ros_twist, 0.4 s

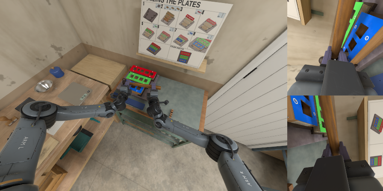R 682 2 148, 98 9 -16, 16 2 99, 29. L 699 192 140, 99 -4 -16, -16 -2 -99, 24. Base. Head 8 58. Camera 231 10 729, 53 7 -85, 14 -99 0

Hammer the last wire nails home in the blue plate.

right_twist: {linear: {x: 0.005, y: 0.000, z: 0.006}, angular: {x: 0.05, y: -0.01, z: 0.01}}
right_gripper: {position: 0.000}
left_twist: {linear: {x: 0.003, y: 0.000, z: 0.017}, angular: {x: 0.04, y: -0.01, z: 0.00}}
left_gripper: {position: 0.000}
cmd_vel: {linear: {x: -0.001, y: 0.000}, angular: {z: -0.001}}
head: {pan: 0.00, tilt: 0.00}
